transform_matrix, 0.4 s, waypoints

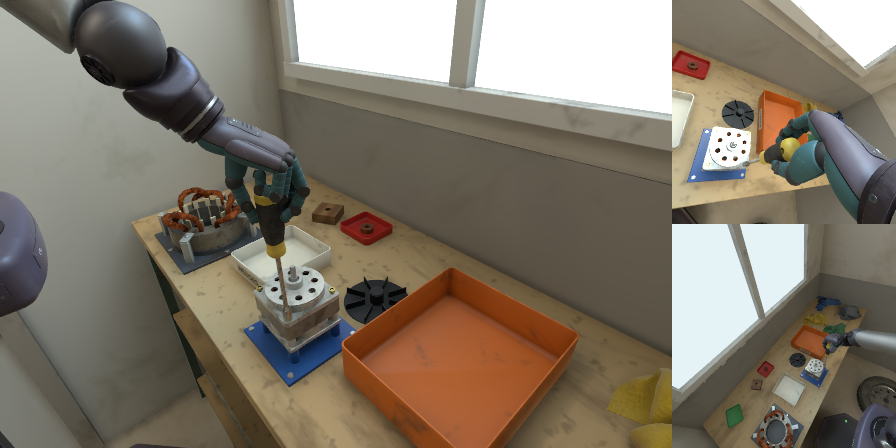R 416 -248 1122, -1 0 -100, 90 -43 -1, 24, tips 15 27 124, 24 66 126, 6 66 125, -10 43 56, -22 41 51. Base. Camera 221 -652 1360, 51 69 -51, 78 -62 -5
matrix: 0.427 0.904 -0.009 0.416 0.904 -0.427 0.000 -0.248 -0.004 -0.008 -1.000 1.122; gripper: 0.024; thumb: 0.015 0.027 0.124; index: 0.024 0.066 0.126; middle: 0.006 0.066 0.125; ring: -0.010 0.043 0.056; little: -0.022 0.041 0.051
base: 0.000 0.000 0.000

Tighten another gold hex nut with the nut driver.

matrix: 0.746 0.666 -0.004 0.417 0.666 -0.746 0.001 -0.248 -0.003 -0.004 -1.000 1.121; gripper: 0.009; thumb: 0.019 0.058 0.112; index: 0.021 0.047 0.120; middle: 0.005 0.052 0.119; ring: -0.010 0.044 0.055; little: -0.022 0.042 0.050
